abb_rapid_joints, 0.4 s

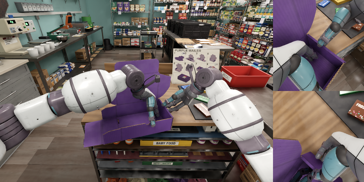R joints 69 30 -21 94 61 -99 100, 799 -162 72, -5 85 -52, 45 -44 -77, 34, tips 21 31 153, 30 85 155, 6 85 154. L joints 101 27 -74 94 76 -76 60, 718 -88 57, -46 -27 -85, -88 25 40, 118, tips 22 9 152, 30 -127 154, 6 -130 155. Torso joints 437. Base. Head 0 31. Camera 222 1 515, 85 0 -52, 0 -100 0
T_ROB_R: MoveAbsJ [69.4,30.1,-20.7,94.2,60.9,-98.9,99.5], vmax, fine, tool0;
T_ROB_R: g_MoveTo 34.0;
T_ROB_R: Set_thumb [21.2,30.7,153.2];
T_ROB_R: Set_index [30.0,84.7,154.6];
T_ROB_R: Set_middle [6.0,85.5,154.2];
T_ROB_L: MoveAbsJ [100.6,26.9,-74.0,94.1,76.2,-75.5,59.8], vmax, fine, tool0;
T_ROB_L: g_MoveTo 117.9;
T_ROB_L: Set_thumb [22.1,9.3,151.9];
T_ROB_L: Set_index [29.7,-127.5,154.3];
T_ROB_L: Set_middle [5.9,-130.4,154.6];
Set_torso [437.2];
Set_base [0.0,0.0,0.0];
Set_head [0.0,31.4];

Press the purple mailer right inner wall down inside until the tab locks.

T_ROB_R: MoveAbsJ [69.3,30.2,-21.2,94.5,60.2,-98.9,99.4], vmax, fine, tool0;
T_ROB_R: g_MoveTo 18.5;
T_ROB_R: Set_thumb [15.1,50.8,147.2];
T_ROB_R: Set_index [30.0,84.9,154.6];
T_ROB_R: Set_middle [6.1,85.6,154.2];
T_ROB_L: MoveAbsJ [100.5,30.8,-73.4,101.0,73.7,-75.8,63.6], vmax, fine, tool0;
T_ROB_L: g_MoveTo 119.0;
T_ROB_L: Set_thumb [21.6,11.8,151.9];
T_ROB_L: Set_index [29.7,-129.9,152.9];
T_ROB_L: Set_middle [3.9,-128.6,155.7];
Set_base [0.2,0.0,0.0];
